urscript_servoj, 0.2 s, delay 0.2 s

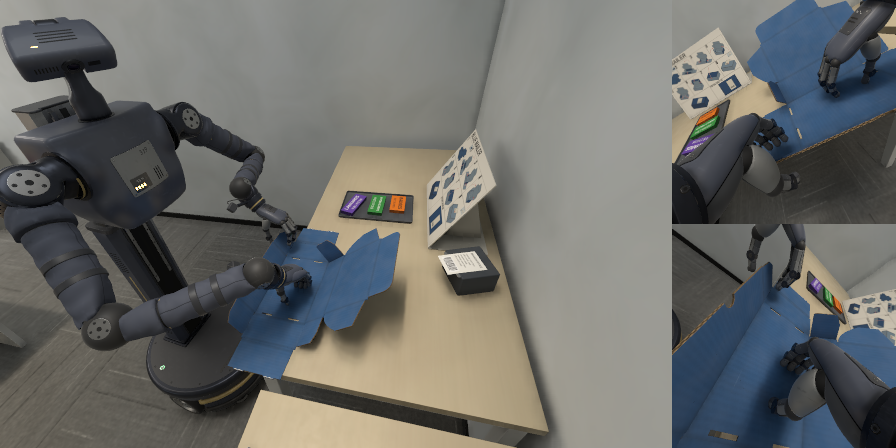R joints 45 23 -56 83 72 -65 -47, 527 -24 18, 6 0 -100, 6 100 1, 51, tips 14 14 124, 21 80 125, 4 80 125, -12 81 122, -28 83 109. L joints 15 47 -54 135 0 -78 79, 403 146 46, 13 -17 -98, -98 -14 -11, 50, tips 15 -15 124, 21 -80 125, 4 -81 125, -12 -81 122, -27 -83 109. Torso joints 662. Base. Camera 879 -510 721, -29 73 -62, 94 33 -6
servoj([0.7767, 0.4036, -0.9713, 1.4451, 1.2508, -1.1371, -0.8288]) # right
rq_move(121) # right
set_thumb([0.014, 0.014, 0.124]) # right
set_index([0.021, 0.080, 0.125]) # right
set_middle([0.004, 0.080, 0.125]) # right
set_ring([-0.012, 0.081, 0.122]) # right
set_little([-0.028, 0.083, 0.109]) # right
servoj([0.2567, 0.8270, -0.9430, 2.3522, -0.0024, -1.3653, 1.3729]) # left
rq_move(121) # left
set_thumb([0.015, -0.015, 0.124]) # left
set_index([0.021, -0.080, 0.125]) # left
set_middle([0.004, -0.081, 0.125]) # left
set_ring([-0.012, -0.081, 0.122]) # left
set_little([-0.027, -0.083, 0.109]) # left
set_torso([0.662])
set_base([0.000, 0.000, 0.0000])

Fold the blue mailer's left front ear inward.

servoj([0.7567, 0.4028, -0.9700, 1.4249, 1.2618, -1.1174, -0.8559]) # right
rq_move(119) # right
set_thumb([0.020, 0.014, 0.125]) # right
set_index([0.021, 0.081, 0.125]) # right
set_little([-0.027, 0.083, 0.109]) # right
servoj([0.2605, 0.8211, -0.9448, 2.3458, -0.0007, -1.3731, 1.3696]) # left
rq_move(117) # left
set_thumb([0.015, -0.014, 0.124]) # left
set_middle([0.004, -0.080, 0.125]) # left
set_little([-0.028, -0.083, 0.109]) # left
set_base([0.000, 0.000, 0.0001])
